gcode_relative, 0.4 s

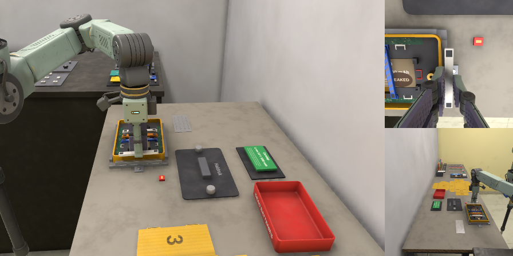R 537 5 61, 0 1 -100, 0 -100 -1, 11. Base. Camera 566 -630 459, 14 87 -47, 99 -14 3

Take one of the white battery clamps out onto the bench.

G91 G1 X-0.9 Y-80.0 Z-26.3 A-0.1 B0.1 C0.0 S5.9
